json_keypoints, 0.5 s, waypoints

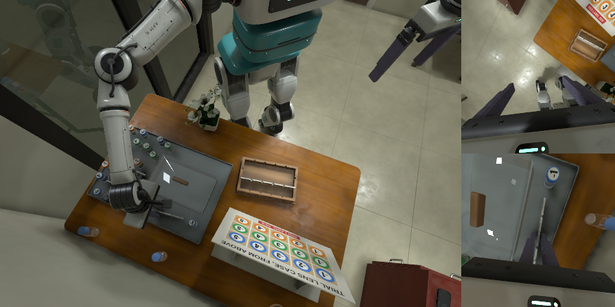R 451 -602 26, 0 0 -100, 80 -60 0, 16. L 420 133 380, 0 0 -100, 0 -100 0, 128. Base. Camera 652 -419 852, -34 15 -93, 38 93 1
{"right": {"points": [450.9, -602.4, 146.4, 437.0, -591.4, 26.4, 465.3, -612.9, 26.4]}, "left": {"points": [419.6, 133.3, 499.8, 419.7, 59.2, 379.9, 419.5, 207.2, 379.8]}, "base": [0.0, 0.0, 0.000]}

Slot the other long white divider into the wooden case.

{"right": {"points": [450.5, -601.5, 146.6, 443.3, -596.0, 26.5, 459.2, -608.1, 26.7]}, "left": {"points": [419.7, 133.3, 499.8, 419.8, 59.2, 379.8, 419.6, 207.2, 379.8]}}
